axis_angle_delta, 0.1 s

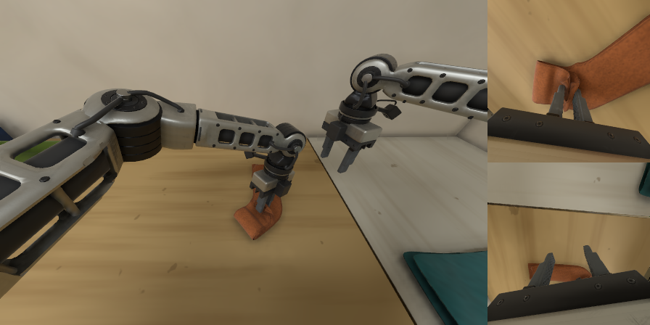R 464 -243 947, 0 0 -100, -95 -31 0, 56. L 400 -56 831, -15 19 -97, 59 -77 -24, 17. Base. Head 0 40. Camera 125 0 1226, 76 0 -65, 0 -100 0

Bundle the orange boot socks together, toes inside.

right position: 0.0 0.0 0.0
left position: 0.3 -0.3 1.0; rotation: -0.82 -0.58 0.00 5.8; gripper: 2.0
base: 0.0 0.0 0.0
